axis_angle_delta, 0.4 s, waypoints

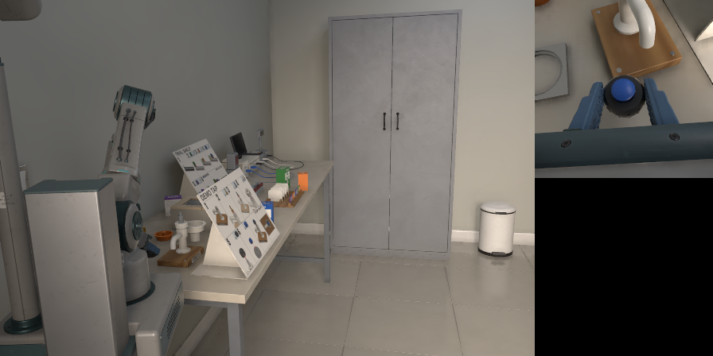R 518 36 75, 67 -38 -64, -49 -87 0, 43. Base. Camera -1038 -361 654, 97 1 -22, 0 -100 -4

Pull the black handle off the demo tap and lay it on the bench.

position: -0.1 0.0 -5.0; rotation: -0.06 -0.02 -1.00 1.2; gripper: 3.0
base: 0.0 0.0 0.0
